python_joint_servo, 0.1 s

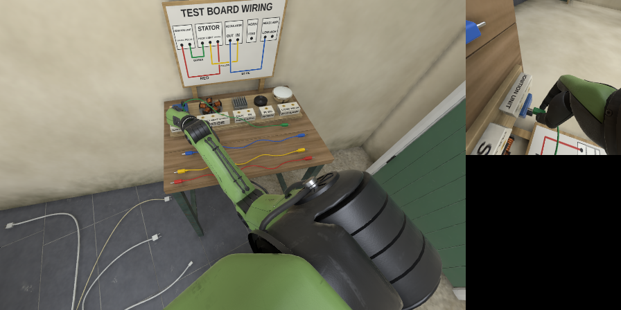R joints 19 7 91 -36 -68, 687 -256 95, 69 -63 -36, 69 72 4, 2, tips 16 34 124, 16 57 125, 6 45 63, -10 43 56. Torso joints 637. Base. Camera 107 -46 613, 46 -37 -81, -63 -78 0
arm.servo_j([0.339, 0.119, 1.595, -0.635, -1.193])
arm.gripper.move(0.002)
arm.move_thumb(0.016, 0.034, 0.124)
arm.move_index(0.016, 0.057, 0.125)
arm.move_middle(0.006, 0.045, 0.063)
arm.move_ring(-0.010, 0.043, 0.056)
torso.move(0.637)
base.move(0.000, 0.000, 0.000)

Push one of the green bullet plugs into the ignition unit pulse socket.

arm.servo_j([0.340, 0.117, 1.567, -0.606, -1.206])
arm.gripper.move(0.001)
arm.move_thumb(0.016, 0.043, 0.121)
arm.move_index(0.018, 0.048, 0.122)
arm.move_middle(0.006, 0.045, 0.062)
arm.move_ring(-0.010, 0.042, 0.056)
